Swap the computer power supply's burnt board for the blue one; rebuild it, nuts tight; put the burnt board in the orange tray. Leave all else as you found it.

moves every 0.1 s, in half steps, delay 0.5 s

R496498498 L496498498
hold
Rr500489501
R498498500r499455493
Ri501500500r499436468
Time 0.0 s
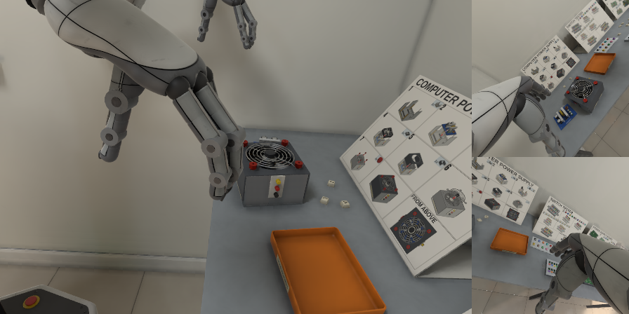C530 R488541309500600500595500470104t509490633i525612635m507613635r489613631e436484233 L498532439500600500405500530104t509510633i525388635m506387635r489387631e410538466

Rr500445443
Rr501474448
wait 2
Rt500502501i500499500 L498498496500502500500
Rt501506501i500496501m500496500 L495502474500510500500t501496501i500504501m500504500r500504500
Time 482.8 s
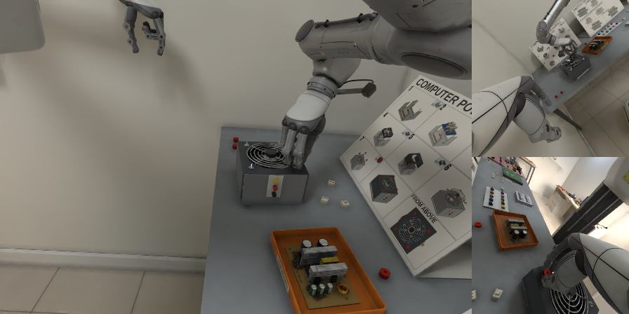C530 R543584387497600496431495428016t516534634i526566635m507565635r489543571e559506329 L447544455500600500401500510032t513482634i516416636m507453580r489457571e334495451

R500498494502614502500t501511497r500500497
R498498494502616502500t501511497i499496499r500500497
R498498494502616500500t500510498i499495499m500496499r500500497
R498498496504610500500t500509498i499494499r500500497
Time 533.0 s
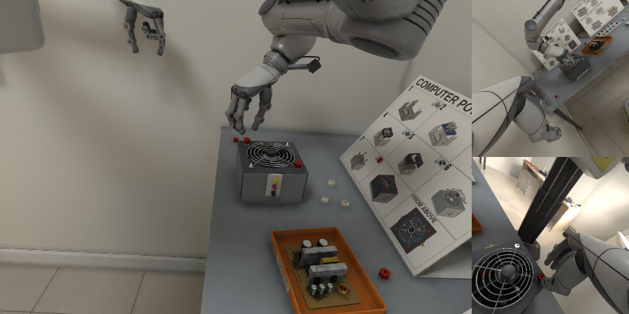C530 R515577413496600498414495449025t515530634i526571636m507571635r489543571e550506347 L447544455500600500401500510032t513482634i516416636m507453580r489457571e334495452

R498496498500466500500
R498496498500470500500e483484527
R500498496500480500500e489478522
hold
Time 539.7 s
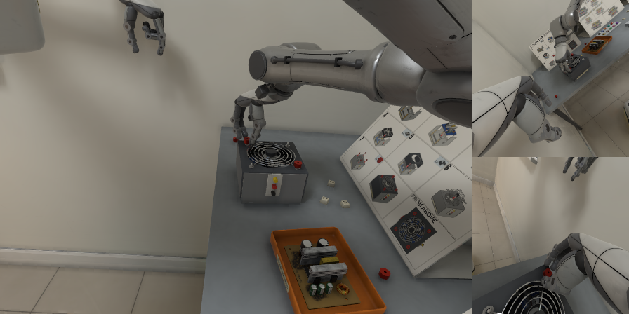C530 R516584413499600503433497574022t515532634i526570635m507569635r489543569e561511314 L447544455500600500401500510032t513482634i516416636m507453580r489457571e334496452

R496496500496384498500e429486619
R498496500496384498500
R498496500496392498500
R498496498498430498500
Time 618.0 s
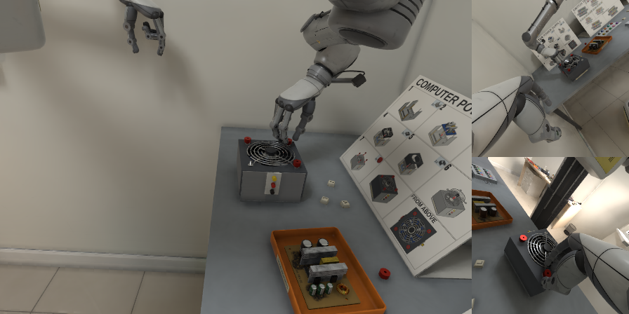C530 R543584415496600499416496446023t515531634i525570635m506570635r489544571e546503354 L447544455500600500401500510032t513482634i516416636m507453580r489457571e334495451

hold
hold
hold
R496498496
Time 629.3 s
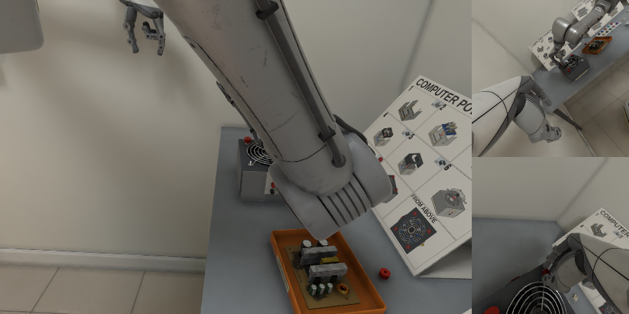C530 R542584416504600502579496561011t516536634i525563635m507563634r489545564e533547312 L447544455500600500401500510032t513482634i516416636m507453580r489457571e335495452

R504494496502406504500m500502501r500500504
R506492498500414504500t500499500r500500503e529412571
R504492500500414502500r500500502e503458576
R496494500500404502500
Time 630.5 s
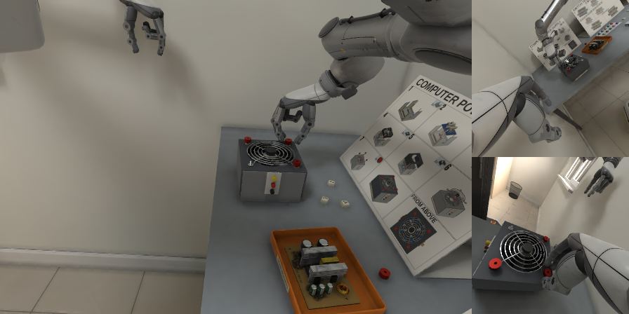C530 R543584415497600502404496527023t515531634i525570636m507570635r489544571e559505330 L447544455500600500401500510032t513482634i516416636m507453580r489457571e334495451

R498496498498402496500
R498496498498444496500
R498496496498480498500
hold
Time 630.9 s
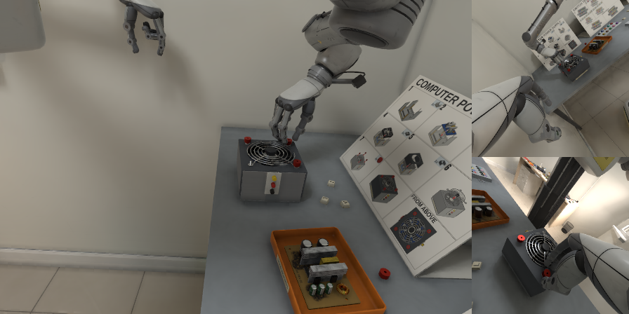C530 R543584415496600499414496449023t515531634i525570636m507570635r489544572e546503354 L447544455500600500401500510032t513482634i516416636m507453580r489457571e334495451

hold
R500500498500502500500t500503500i500497500m500497500
R500502498500504500500t501505500i500494500m500495500
R498502496500506500500m500495500
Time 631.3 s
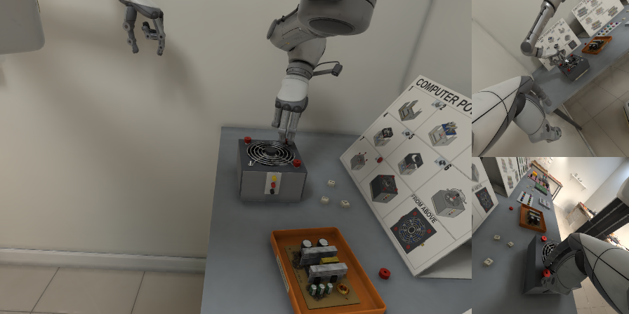C530 R542584416498600497461496408023t515531634i525570636m507570635r489544572e538502363 L447544455500600500401500510032t513482634i516416636m507453580r489457571e334495452

R500500496500506498500t501505500i500494500m500495500
R500498494500510500500t500501500i500498500m500498500
R500498494500516500500t500504499i500498499m500499499r500500499
R500500494500536500500t501509497i499496498m500498498r500500497
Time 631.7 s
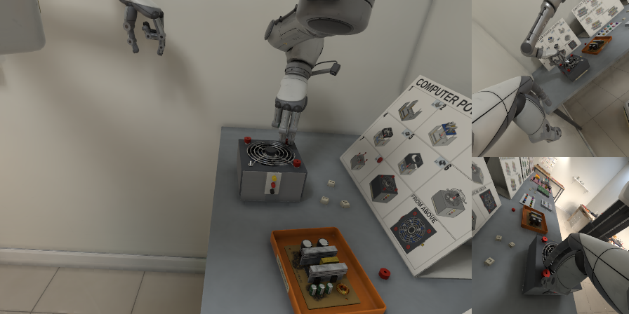C530 R542584416498600496462496407022t515531634i525569636m507570635r489544572e538502364 L447544455500600500401500510032t513482634i516416636m507453580r489457571e334495452

R500500496500558500500t501512496i499495498m500497498
R500498494500584500500t501511497r500500497e529504467
R498498494502602500500t501511497i499494498m500497499r500500497
R500498492502612502500t501511497r500500497e568510411
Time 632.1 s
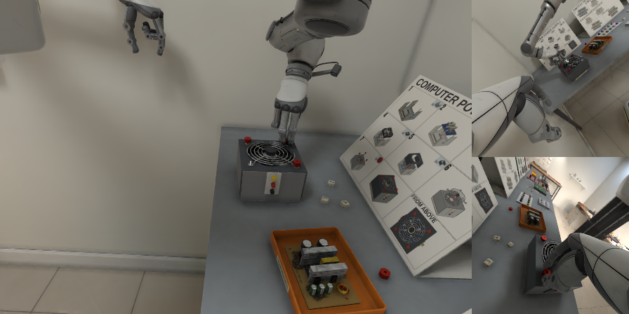C530 R542584416498600496458495409013t516535635i526563636m507564635r489544572e537502364 L447544455500600500401500510032t513482634i516416636m507453580r489457571e334495452

R500498492502614502500t501511497r500500497e570510393
R500500494502614502500t501511497m500499500r500500497e565512383
R498500494502612502500t500511497r500501497
R498500494504612502500t500510497r500501497
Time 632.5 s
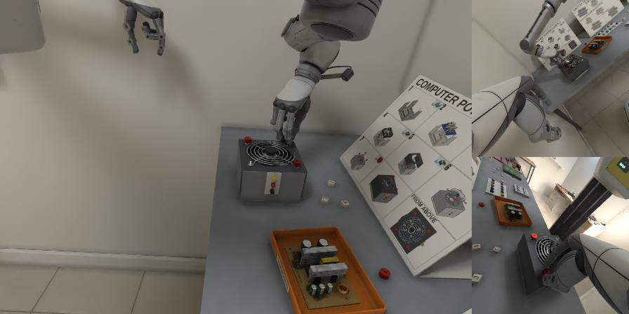C530 R542584416498600497420496440010t516536634i526563635m507561634r489544568e545503356 L447544455500600500401500510032t513482634i516416636m507453580r489457571e334495452

R500500494504612500500t500510497e538492391
R498500494504602502500t500510497m500498499r500501498
R496500494504590502500t500509497e509518424
R494502496504584502500t500509498r500501499e485564425
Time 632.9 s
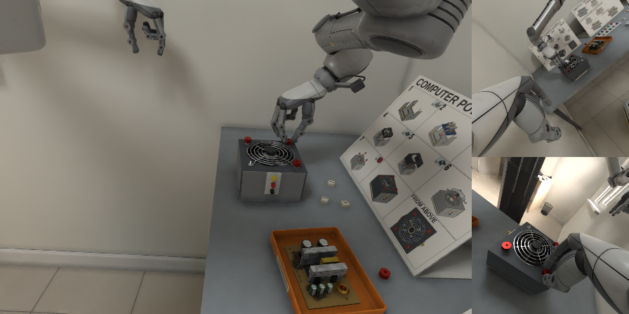C530 R543584416497600499400497506009t516536634i526562635m507561634r489544565e556504338 L447544455500600500401500510032t513482634i516416636m507453580r489457571e334495451

R494500496504588500500t500508498m500497499r499501499
R492500496504592500500t500509498
R494502498504600498500t500509497
R496502498502608498500t500509497m500496498
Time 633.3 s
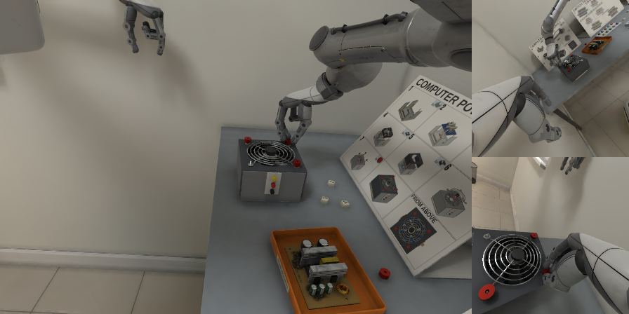C530 R543584416498600501434498575009t516538634i526563635m507561634r489545562e564503317 L447544455500600500401500510032t513482634i516416636m507453580r489457571e334495451

R496502498502614498500t500508497
R498502500502616498500t499504498i499497499m500497498
R498502500500614498500t499503499r501499502e403576578
R498504498498612498500t500503499m500499500
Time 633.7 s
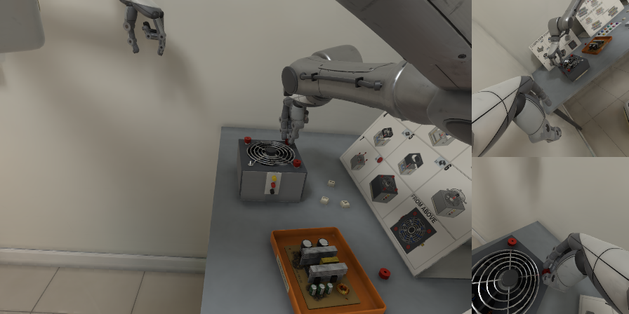C530 R543584415499600503490497599009t516538634i526562635m507562634r489546560e558519303 L447544455500600500401500510032t513482634i516416636m507453580r489457571e334495451

R498504498498594498500t500504499
R496502498498572498500t500506499i500499500e439516574
R498502498498542498500t500506498m500498499
R500504498498518498500t500506498i500498499r500501499
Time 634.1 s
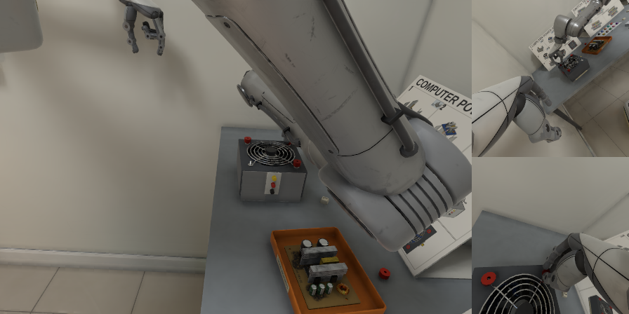C530 R542584416501600504564496577005t517540633i525560634m507562634r488546560e539543306 L447544455500600500401500510032t513482634i516416636m507453580r489457571e335495452

Rt500505498
Rt499503500
R500504498498498498500t499503500r500500499
R500500498498486500500t499500500i500501500m500500499r500499501
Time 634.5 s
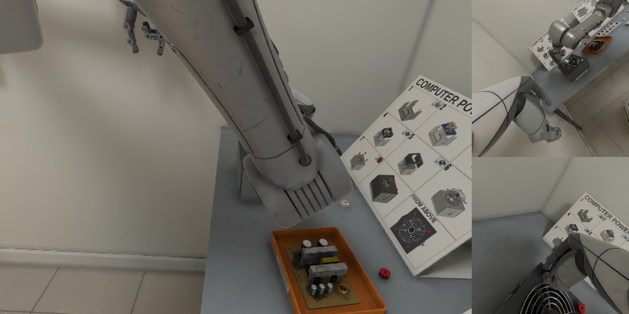C530 R542584416503600502599497517003t517542633i525560634m507562635r489545562e521551324 L447544455500600500401500510032t513482634i516416636m507453580r489457571e335495452

R500498496500468500500t498493501i500507501m500504500r500499505
R502498496500436500500t498488502i501510502m500508501r500500507
R500498496500406500500t498487503i500510502r500498509e581466419
R500500496500390500500t498488502
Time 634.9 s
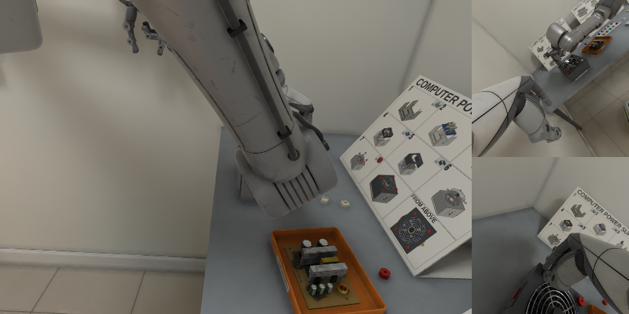C530 R542584416504600501599496513000t518544632i525559634m507562634r489546561e521551325 L447544455500600500401500510032t513482634i516416636m507453580r489457571e335496452

R500496496502386502500t499494501i500502500
R500496496502386502500t500499500e599412440
R500496496502386502500
R500496498502390504500
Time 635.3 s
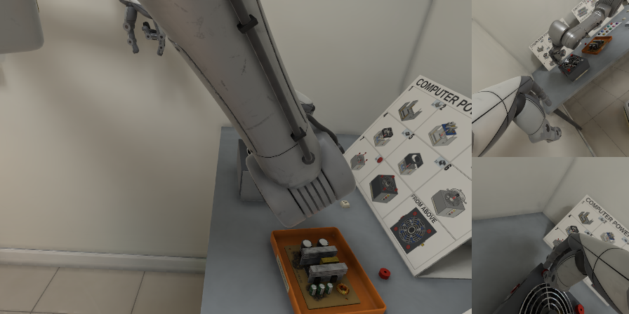C530 R542583416504600501593496536009t517540632i525565635m507565634r489545565e526550319 L447544455500600500401500510032t513482634i516416636m507453580r489457571e335496452

R500496498502396506500t500501500
R504496496502406504500
R506494496502414502500
R506492498500416502500e517430573
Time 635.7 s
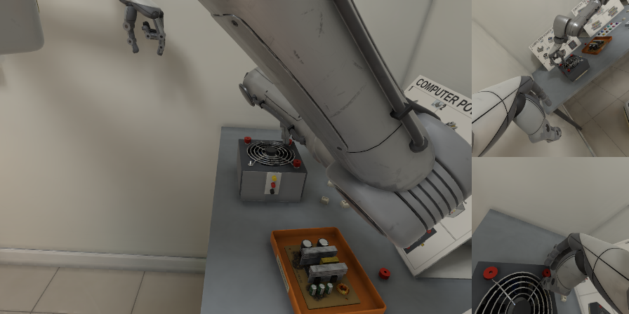C530 R542584416503600502540497592025t515529635i526570635m507570635r489543571e546537304 L447544455500600500401500510032t513482634i516416636m507453580r489457571e334495452

R500492500498410502500
R494494500498400504500
R494494500500394504500
R496494502498388504500
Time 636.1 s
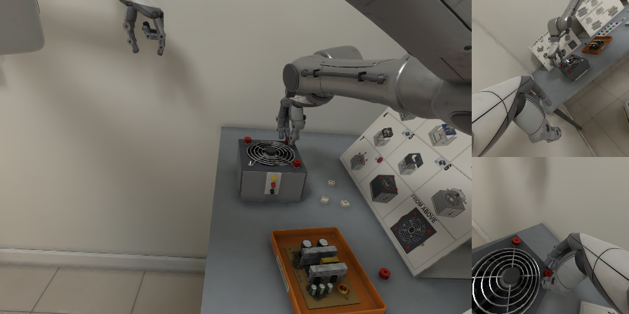C530 R542584415500600503467497594023t515531634i526570635m507570635r489543571e562511307 L447544455500600500401500510032t513482634i516416636m507453580r489457571e334495452

R496496502498386500500e436498640
R494496500498386500500
R496496498498386498500
R496494498496386498500e417486617
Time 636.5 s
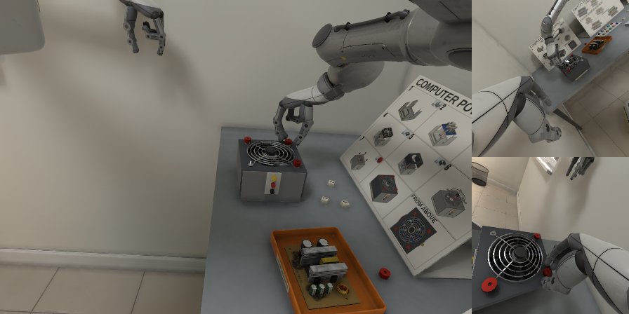C530 R543584415498600502417497556023t515531634i526570635m507570635r489543571e563503321 L447544455500600500401500510032t513482634i516416636m507453580r489457571e334495452

R498496498496386498500
R498496498496386498500
R498496496498418498500
R498496496498462496500
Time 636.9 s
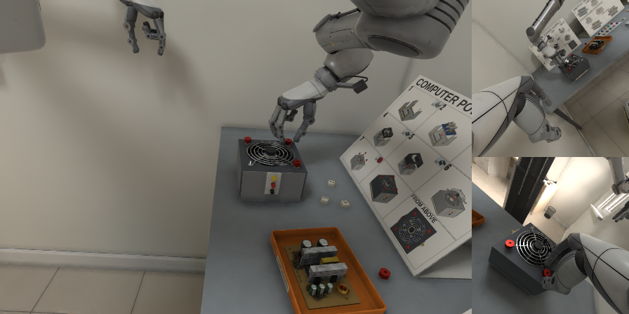C530 R543584416496600501402496479023t515531634i526570635m507570635r489543571e552504345 L447544455500600500401500510032t513482634i516416636m507453580r489457571e334495451

hold
hold
R500500498500502500500t500501500i500499500m500499500
R498502498500504500500t501505500i500496500m500496500
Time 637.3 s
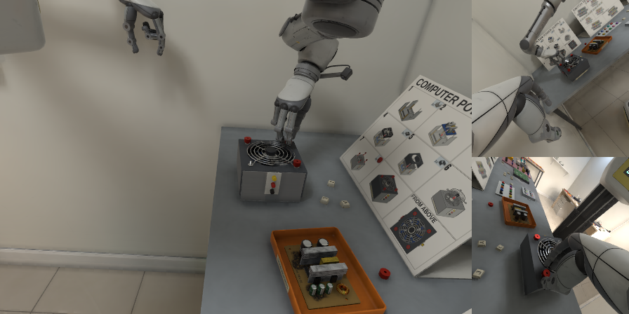C530 R542584416497600497448496415023t515531634i526570635m507570635r489543571e539502363 L447544455500600500401500510032t513482634i516416636m507453580r489457571e334495452

R498502496500506500500t501506500i500495500m500495500
R500500496500506500500i500495500m500495500
R500498494500508500500t500500499i500495500m500495500
R500498494500514500500t500502499i500499500m500499500
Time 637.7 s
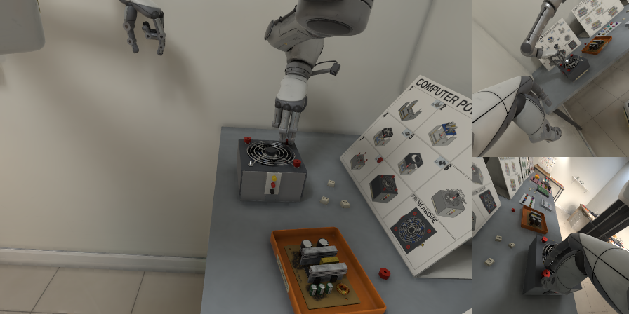C530 R542584416499600496462496407023t515531634i526570635m507570635r489543571e538502364 L447544455500600500401500510032t513482634i516416636m507453580r489457571e335495452

R500498494500536500500t501507498i499498499m500499499r500500499e500500500
R500498496502560500500t501512497i499497498m500498498r500500497
R500498494502584500500t501512497
R498500494502602502500t501511497i499496499m500497499r500500497e553506438
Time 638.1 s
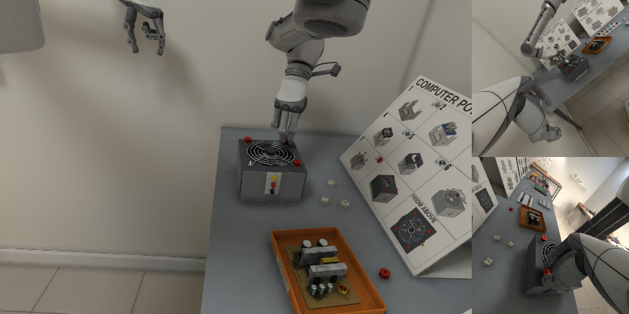C530 R542584416498600496459495409015t516535635i526565635m507565635r489543571e537502364 L447544455500600500401500510032t513482634i516416636m507453580r489457571e334495452

R500500492502610502500t501511497r500500497
R500498492502612502500t501509497i500498499m499500500r500500497
R498500492502614502500t500509498i500497499r500500497e567510383
R498500494502614502500t500507498i500498499r500501497
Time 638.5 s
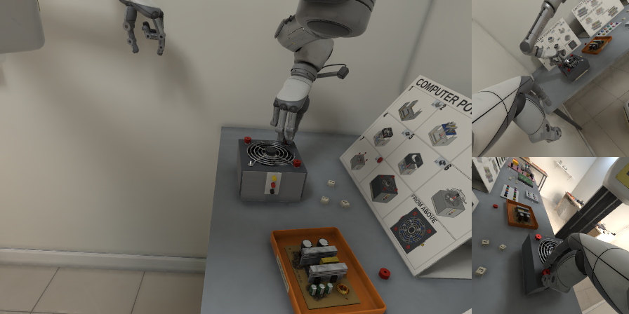C530 R542584416498600496438496422011t516536634i525563635m507563634r489543570e539502362 L447544455500600500401500510032t513482634i516416636m507453580r489457571e334495452

R498500494502614502500t500505499i499499500
R498500494504612502500t500505499m501500500r500501499
R498500494504602502500t500505499
R496500496504590502500t499505499i500496499e509516424
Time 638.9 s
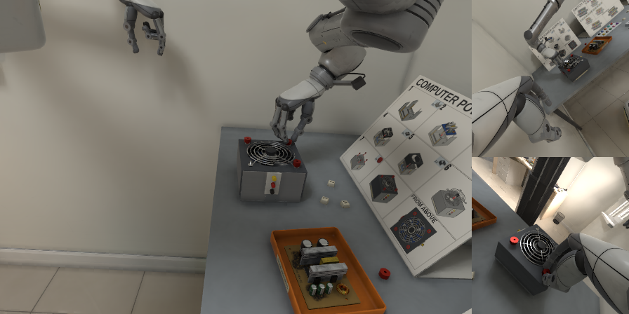C530 R543584416497600499401497485009t516537634i525563635m507561634r489544566e552504345 L447544455500600500401500510032t513482634i516416636m507453580r489457571e334495451

R494502498504584502500t499505499m500497500r500500501e489558429
R492502498504586500500t499505499m500497499
R494500498504590498500t499505498
R496502500504598498500t499506498i499499499
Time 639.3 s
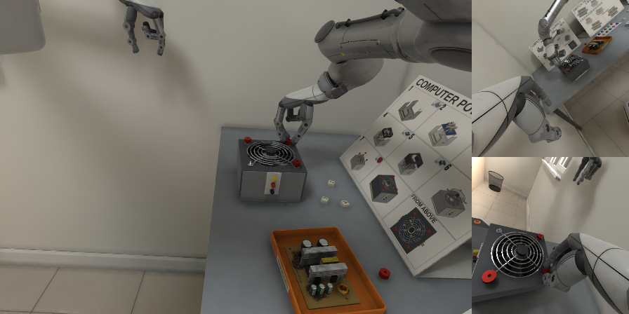C530 R543584416498600500421498562009t516538634i525564635m506562634r489545563e563503321 L447544455500600500401500510032t513482634i516416636m507453580r489457571e334495451

R496502500504606498500t499506498i499500500
R496502498502612498500t499506499m499496499
R498502500502614496500t499506499
R498502500500614496500t499505499i500499500
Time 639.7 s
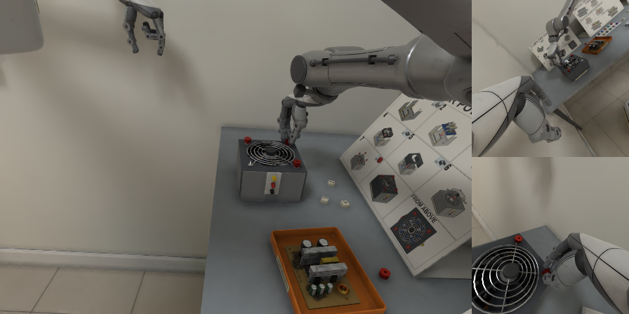C530 R542584415498600502473498596009t516538634i526562635m507563635r489545564e562512306 L447544455500600500401500510032t513482634i516416636m507453580r489457571e334495452

R498502500498612496500t499506498m500498499e400558592
R496502500498598498500t499506498m500501500
R496502500498576496500t499506498
R498504500498546496500t499505499m500499500
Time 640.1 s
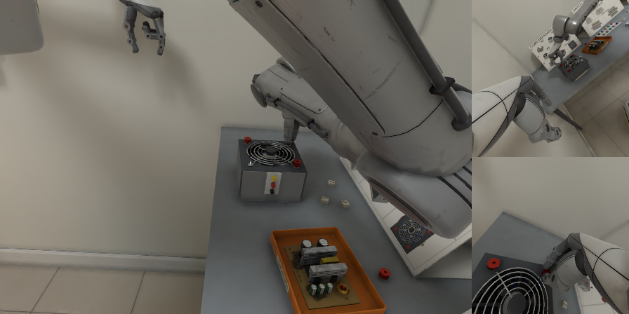C530 R542584415500600503545497589008t517539634i525562634m507562634r489545564e546536303 L447544455500600500401500510032t513482634i516416636m507453580r489457571e335495452

Rt500505499i500499500m500499500
Rt500506498i500498499r500501499
Rt500507498m500498499r500501498
Rt500507498m500497499
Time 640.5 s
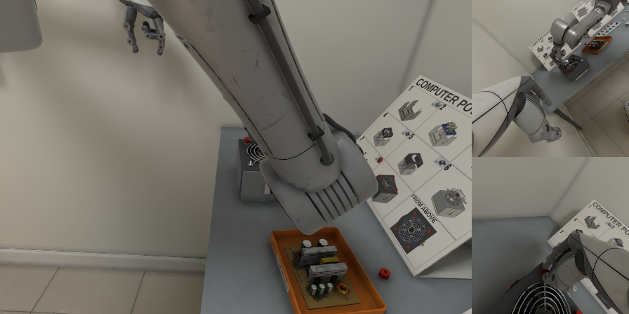C530 R542584415503600502594497533006t517539634i525561635m506561634r489545564e526549319 L447544455500600500401500510032t513482634i516416636m507453580r489457571e335495452

R500504498t500502499i500501500m500500499r500499500
Rt498493501i500507501m500506500r500498505
Rt497486502i501512502m501511501r500499506
Rt497484502i501512501r500499506
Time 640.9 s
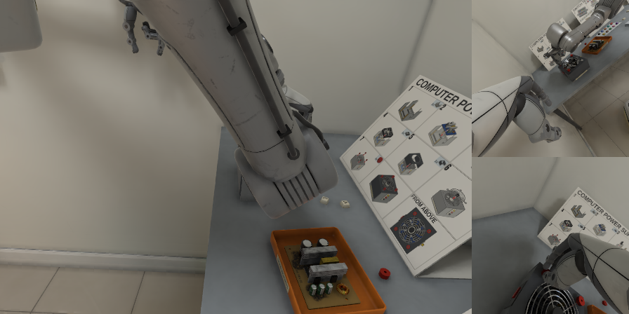C530 R542584416505600501599495513004t517541633i525561634m506561634r489545564e521551325 L447544455500600500401500510032t513482634i516416636m507453580r489457571e335495452

Rt497482503i500507501r500500505
Rt497481503m500502500
Rt499492501
R498498498
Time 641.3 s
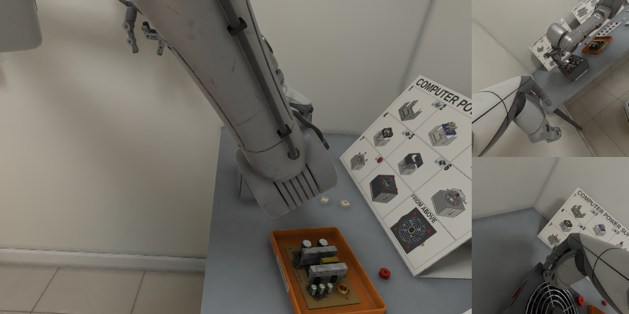C530 R542584416505600501599495513002t518544632i525561634m506562634r489544564e521551325 L447544455500600500401500510032t513482634i516416636m507453580r489457571e335495452

R498488498e508494504
R500474496500498500500
R507472484500486500500t500501500
R513478469500472500500t501503500
